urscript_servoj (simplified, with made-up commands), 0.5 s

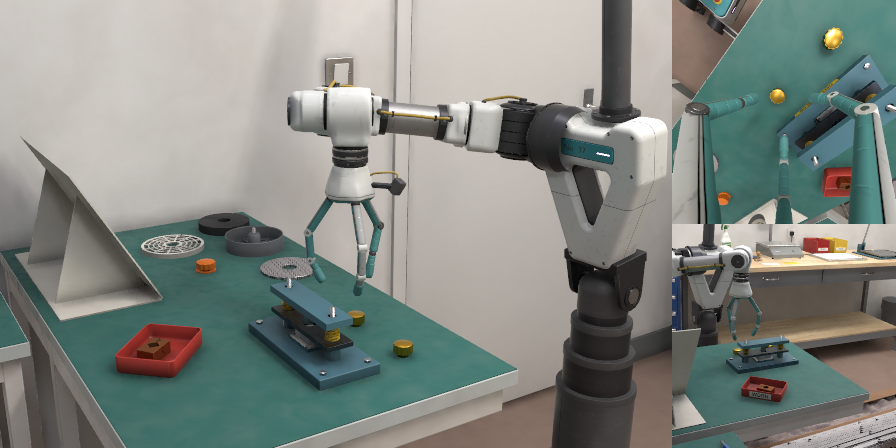R joints 105 39 -85 92 -85 99 -137, 559 -117 91, 1 0 -100, 98 19 1, 85, tips 0 -48 200, 42 25 200, -42 24 199. Torso joints 255. Camera 1344 970 607, -55 -78 -30, -82 57 -1
servoj([1.8240, 0.6785, -1.4891, 1.6127, -1.4765, 1.7208, -2.3835])
rq_move(132)
set_thumb([0.000, -0.048, 0.200])
set_index([0.042, 0.025, 0.200])
set_middle([-0.042, 0.024, 0.199])
set_torso([0.255])

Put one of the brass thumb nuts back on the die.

servoj([1.7800, 0.7087, -1.5051, 1.6694, -1.4965, 1.6874, -2.3926])
set_thumb([0.000, -0.049, 0.200])
set_index([0.042, 0.025, 0.199])
set_middle([-0.042, 0.025, 0.199])
